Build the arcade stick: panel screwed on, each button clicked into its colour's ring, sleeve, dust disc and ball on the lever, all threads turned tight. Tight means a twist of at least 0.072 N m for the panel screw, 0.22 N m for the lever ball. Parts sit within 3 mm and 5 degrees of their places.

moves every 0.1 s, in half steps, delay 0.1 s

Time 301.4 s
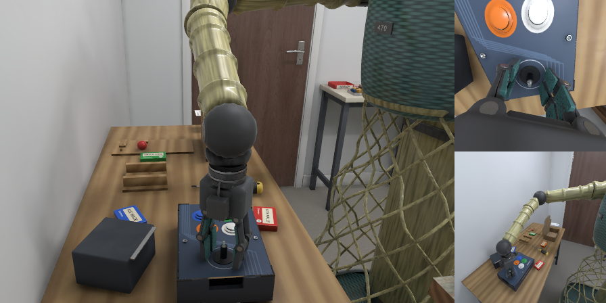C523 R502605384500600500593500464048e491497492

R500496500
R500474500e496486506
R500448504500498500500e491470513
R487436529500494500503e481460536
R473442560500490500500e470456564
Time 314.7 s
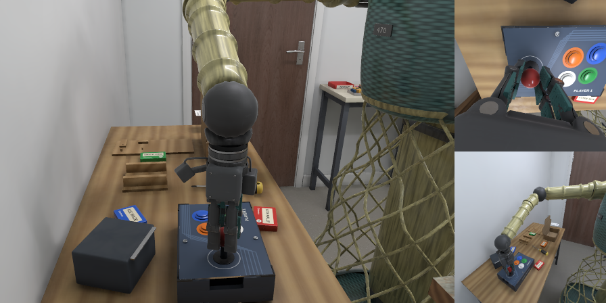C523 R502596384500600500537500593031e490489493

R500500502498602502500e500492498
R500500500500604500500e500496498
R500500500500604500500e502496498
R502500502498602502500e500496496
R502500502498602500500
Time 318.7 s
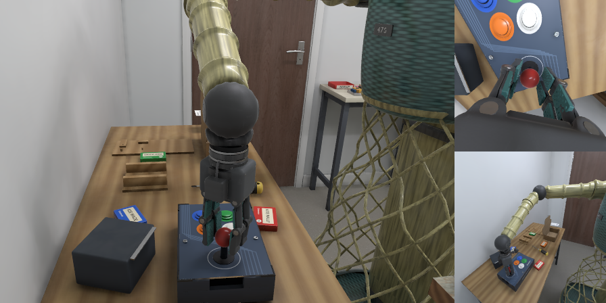C523 R502596384500600500596500471040e490486491

R502498500500394500500
R502500500500394500500e497512506
R500500500500394500500
R500500500500394500500e497508506
R500498500500396500500
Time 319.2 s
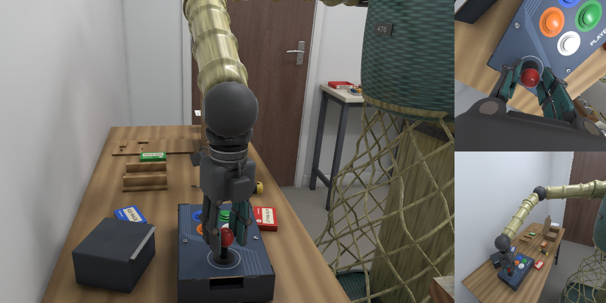C523 R502596384500600500577500564040e490488493

R502500500502396500500e500510502
R500498500500396500500
R500502500500394500500e500506502
R500500500500394500500e498508502
R500498500500398500500e498506504
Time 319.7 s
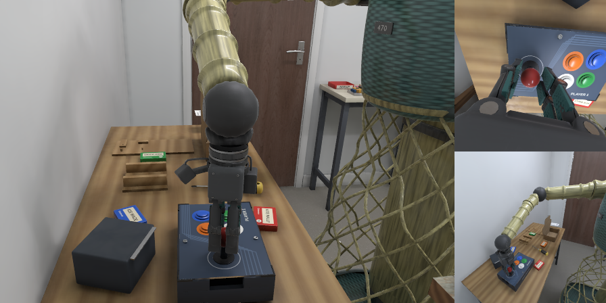C523 R502596384500600500490500599040e490490493

R502500502502398500500e500506500
R498494500502400500500e500502502
R500502500500400500500
R502504500500400500500e500504500
R498496500500400500500e500502500
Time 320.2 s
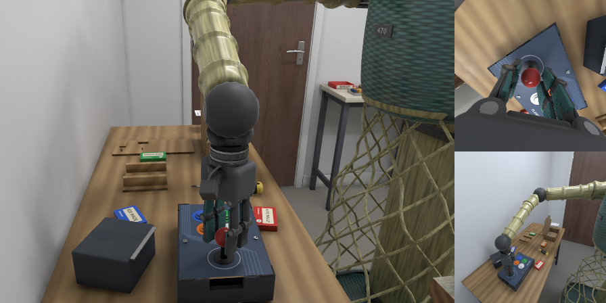C523 R502596384500600500414500550040e489491494

R500500500500412500500
R502502500500448500500e500504498
hold
hold
hold
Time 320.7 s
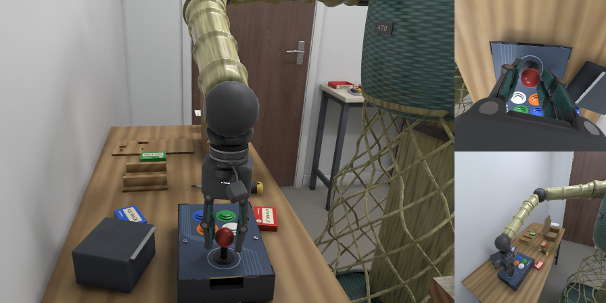C523 R502596384500600500401500511040e489491494

R500500500500500500488
hold
hold
hold
R502500500500514500500
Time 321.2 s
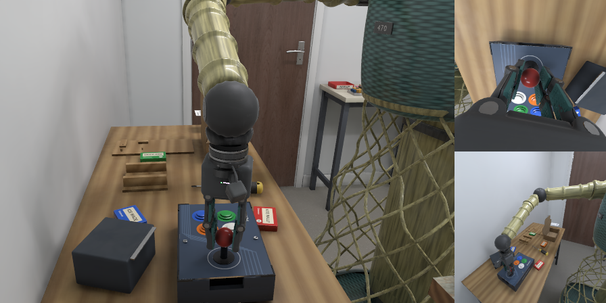C523 R502596384500600500401500511031e489491494

R502500500500552500500e500502498
R500500500500586500500
R500500500498600500500e500498498
R500500500500602500500e500502502
R500500500498602500500
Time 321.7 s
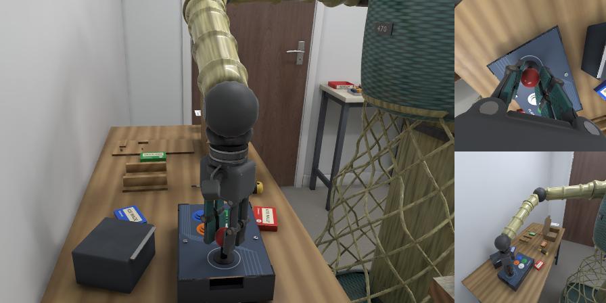C523 R502596384500600500433500574031e490491493

R502500500498602500500e500494498
R502500500500602500500e500500502
R502500500500602500500
R500500500498602500500e500494498
R500500500498604502500e500496498
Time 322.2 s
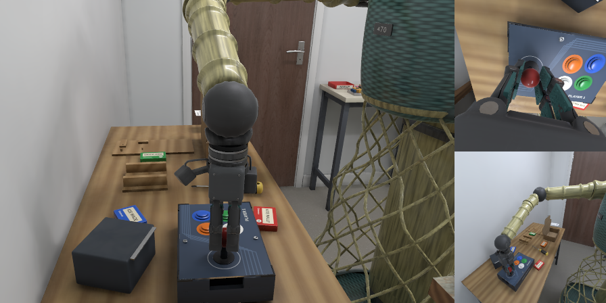C523 R502596384500600500522500598031e490489493

R500500500500604502500e500498502
R500500500498602500500
R500500500498602500500e500492498
R502500500500602502500e500498500
R500500500500602502500
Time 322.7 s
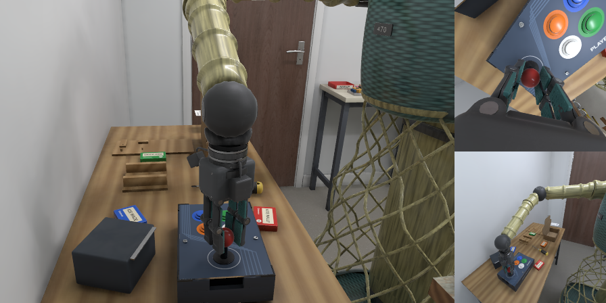C523 R502596384500600500592500538031e490488493

R500500500500602502500e502490496
R500498500500602500500
R500500500500602500500e503490494
R500500500500602502500e500494496
R500500500500604502500e502492498
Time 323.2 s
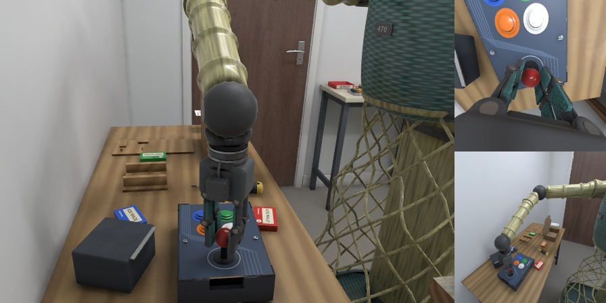C523 R502596384500600500585500447031e490486491

R500500500500602502500e502490496
R500500500500602500500e502488496
R500498500500602500500e500490496
R500498500500602500500e502490498
R500498500500604502500e502490496
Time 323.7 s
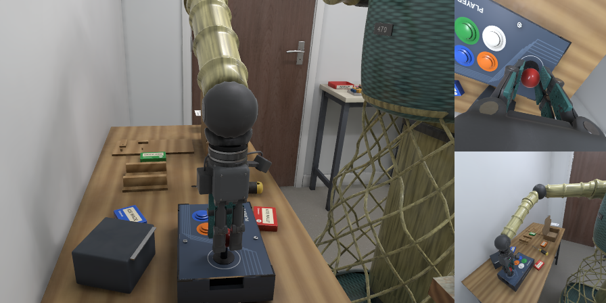C523 R502596384500600500505500400031e491484490

R500498500500604502500
R500498500498602502500e502484496
R500498500498602502500
R500498500498600500500e503488494
R500498500500568500500
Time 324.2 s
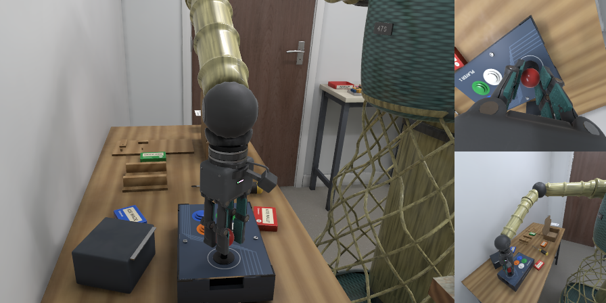C523 R502596384500600500422500438031e492480488

R500498500500528502500
hold
hold
R500498500500500500510
R500498500500500500509
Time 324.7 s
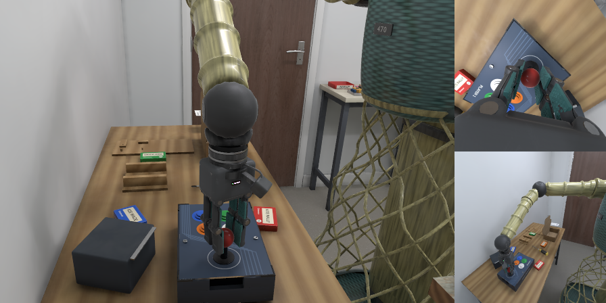C523 R502596384500600500415501448033e492480488

hold
hold
R502500500500496502500
R502500500500464500500e498508504
R500500500500424500500e495516508
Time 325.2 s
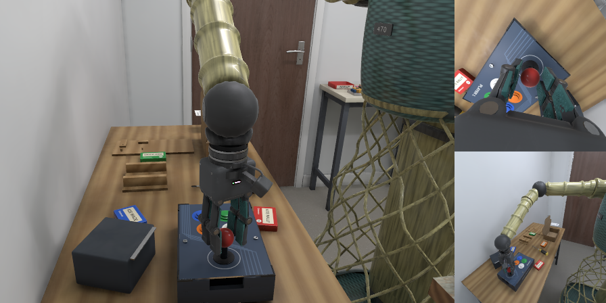C523 R502596384500600500421500439040e492480488

R498502500500400500500
R500500500500394500500e495514508
R502498500500396500500
R500500500500396500500e496514506
R500502500502394500500e498516504
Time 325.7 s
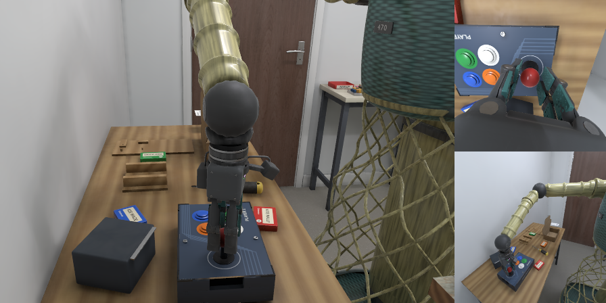C523 R502596384500600500504500400040e491483490

R500500502502394500500
R500498500500394500500
R502498500500396500500
R502500500502396500500
R500500500502396500500
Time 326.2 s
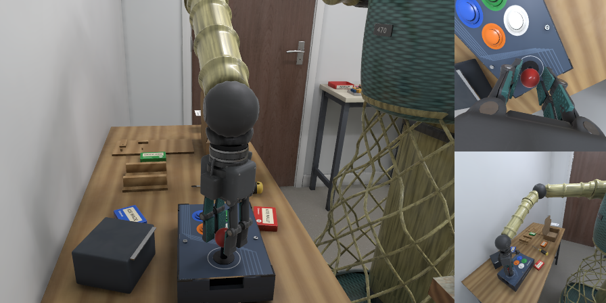C523 R502596384500600500585500448040e491483490

R498500500502394500500
R500500500500394500500
R500498500500394498500
R500498500500396500500
R500500498500396500500
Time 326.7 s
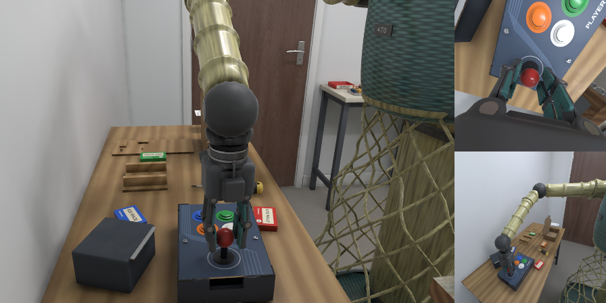C523 R502596384500600500591500542040e491482490

R500500500502394500500
R500500500502394500500
R500498500500396500500
R502500500500398500500
R500500500500398500500
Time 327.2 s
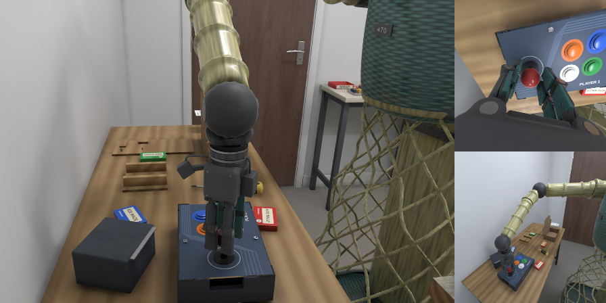C523 R502596384500600500516500599040e491481489

R502500500502398500500
R500498500502400500500
R500500500500400498500
R500500500500400498500
R500500500500400500500
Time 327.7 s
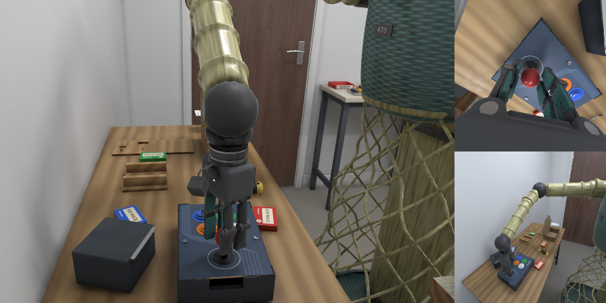C523 R502596384500600500430500571040e491481489

R500498500500398500500
R502500500502402500500
R502500500500434500500
R500500500500472500500
hold
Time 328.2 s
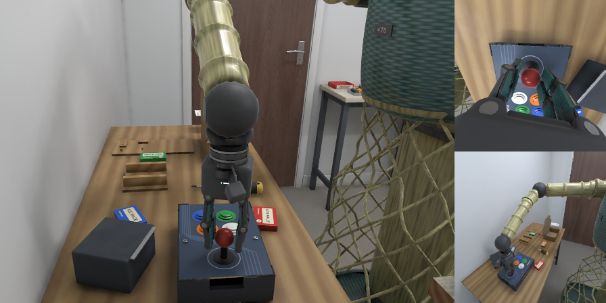C523 R502596384500600500401500511040e491481489

hold
R502500498500502500487
hold
R500500500500500500500
hold
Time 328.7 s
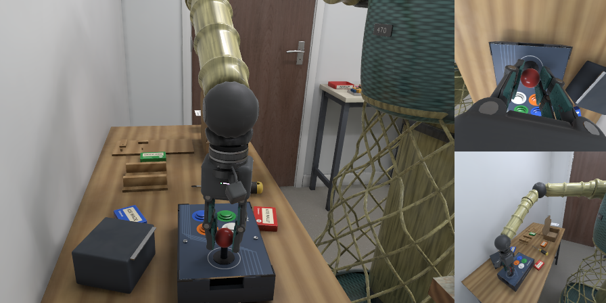C523 R502596384500600500401500511032e492481489

R500500500500502500500
R500500500500534500500
R500500500500576500500e502492498
R500500500500598500500
R500500500498602500500e505482492
R500500500498602500500e505482492
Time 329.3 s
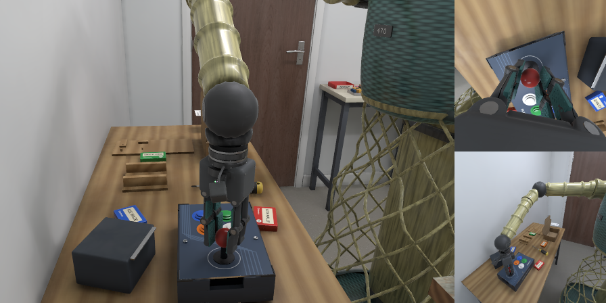C523 R502596384500600500422500562031e493478487

R500500500500602500500e504486494
R500500500500602500500
R500500500500602500500e507482491
R500500500500602502500e507482493
R500500500500604502500
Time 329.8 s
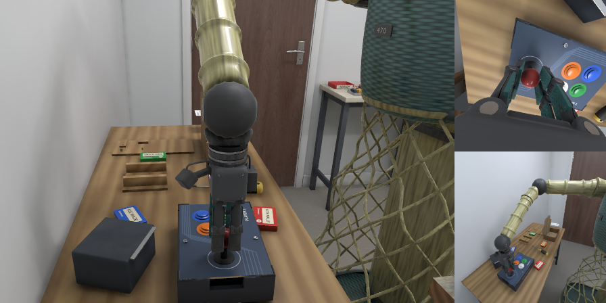C523 R502596384500600500505500600031e494474485

R500500500500608502500e511476485
R500500500500608502500
R500500500498608502500e511476485
R500500500498608502500
R500500500498606502500
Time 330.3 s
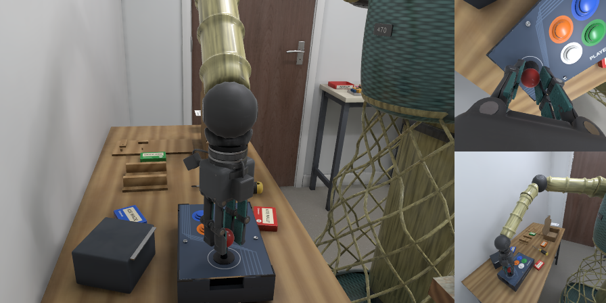C523 R502596384500600500587500549031e497468481

R500500500500606502500e518472479
R500498500500608502500
R500498500500608502500
R500498500500608502500e527468470
R500498500500608502500
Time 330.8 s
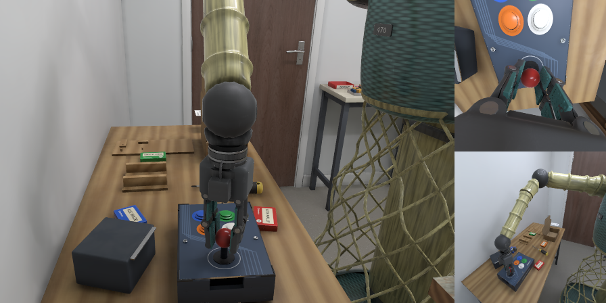C523 R502597384501600500589499454031e503460475

R500498500500608502500
R500498500500606502500e533468469
R500498500500606502500
R500498500500608500500
R500498500500608500500e541472463
